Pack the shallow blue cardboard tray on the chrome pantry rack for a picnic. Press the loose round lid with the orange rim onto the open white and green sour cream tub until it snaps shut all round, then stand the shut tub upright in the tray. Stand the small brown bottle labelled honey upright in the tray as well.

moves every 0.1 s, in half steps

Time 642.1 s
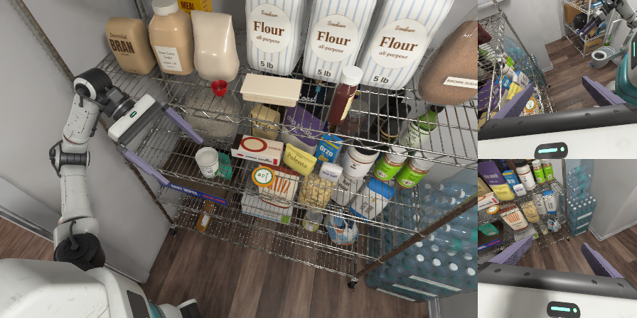C554 R545685222542566563567524430128e493688126 L457632342568562462447507416128e366649361

hold
L508510503500496500500
L524524509500488500500
L544542517500480500500
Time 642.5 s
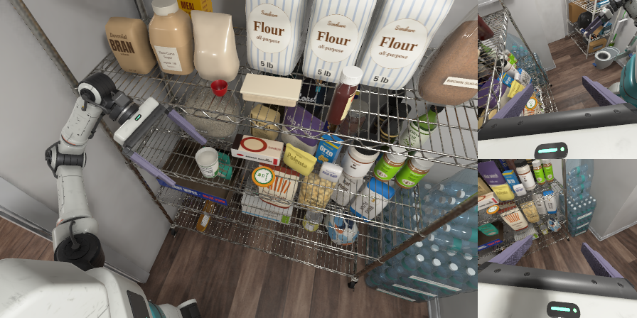C554 R545685222542566563567524430128e493688126 L461636343571562466452507413128e363649360

L562560523501472502497
L570570529500466500500
L572574530499464498496
L569576533499464498500
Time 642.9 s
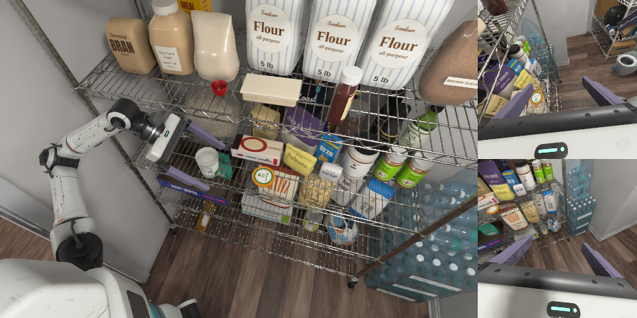C554 R545685222542566563567524430128e493688126 L476652350576563485475507403124e360647358

L567576534499464498500
L563578538499464498497
L557582544497464497495
L549584547497466497500
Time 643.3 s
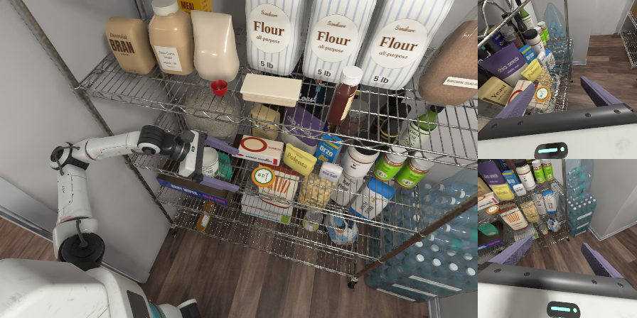C554 R545685222542566563567524430128e493688126 L489670359578562505502505400119e364651360

L545586548497468497500
L539586551497468497500
L535588552497468497497
L532590552497466497500
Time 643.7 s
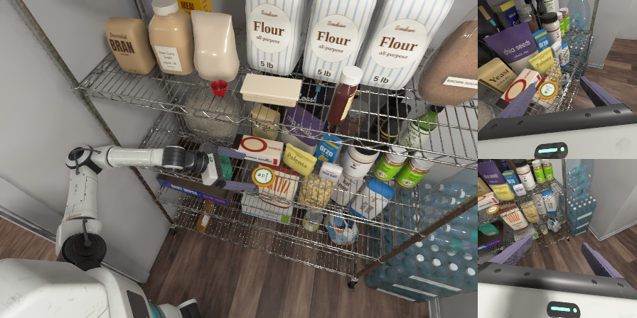C554 R545685222542566563567524430128e493688126 L498689370576561522526503403116e371658363

L529592552497466497500
L526590551499466496500
L524586548500468494500e540552500
L519572540500472494500e536542498
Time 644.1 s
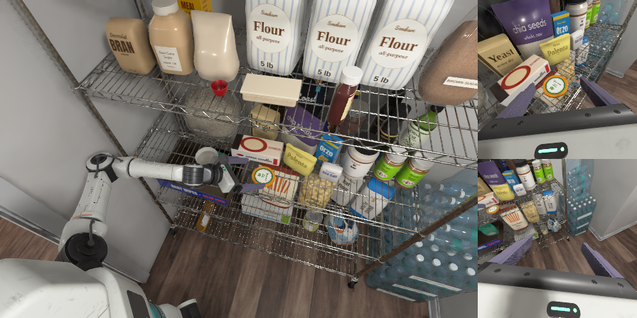C554 R545685222542566563567524430128e493688126 L503707379572559537546501411116e380669364

L512550529502480496500e526536496
L506528516502488499500
L502510506
L500502503
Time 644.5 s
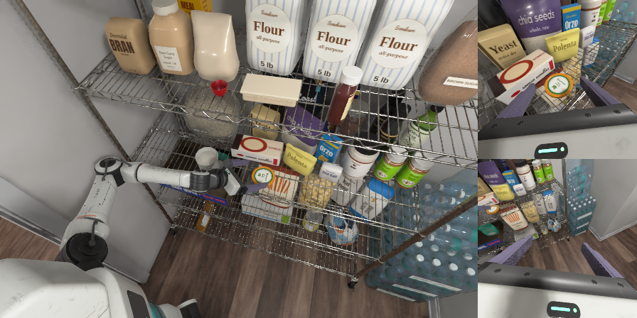C554 R545685222542566563567524430128e493688126 L504714383568558545555500416116e384675363

hold
L500500500
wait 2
L515514508
L529530518500500500495
L535542522
